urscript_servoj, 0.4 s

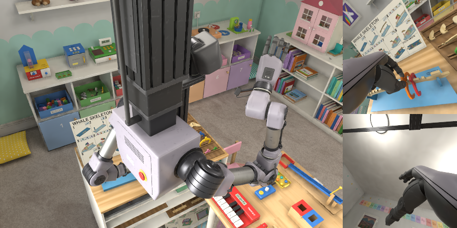R joints 57 6 132 -152 57 -170, 461 -76 909, 87 49 4, -2 -3 100, 96, tips 15 -12 123, 26 105 124, 5 106 125, -16 106 122, -40 102 103. L joints -42 2 118 -38 -82 102, 144 390 122, 0 4 -100, 6 -100 -4, 2, tips 16 -35 124, 21 -58 125, 5 -45 63, -12 -43 56, -28 -40 51. Torso joints 633. Base. Camera -400 -594 1388, 48 60 -64, 79 -61 2
servoj([1.0011, 0.1011, 2.3003, -2.6499, 1.0007, -2.9648]) # right
rq_move(0) # right
set_thumb([0.015, -0.012, 0.123]) # right
set_index([0.026, 0.105, 0.124]) # right
set_middle([0.005, 0.106, 0.125]) # right
set_ring([-0.016, 0.106, 0.122]) # right
set_little([-0.040, 0.102, 0.103]) # right
servoj([-0.7305, 0.0281, 2.0546, -0.6675, -1.4267, 1.7846]) # left
rq_move(251) # left
set_thumb([0.016, -0.035, 0.124]) # left
set_index([0.021, -0.058, 0.125]) # left
set_middle([0.005, -0.045, 0.063]) # left
set_ring([-0.012, -0.043, 0.056]) # left
set_little([-0.028, -0.040, 0.051]) # left
set_torso([0.633])
set_base([0.000, 0.000, 0.0000])

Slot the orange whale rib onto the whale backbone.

servoj([-0.7225, 0.0271, 2.0170, -0.6709, -1.4023, 1.8037]) # left
rq_move(255) # left
set_thumb([0.018, -0.046, 0.121]) # left
set_index([0.020, -0.049, 0.121]) # left
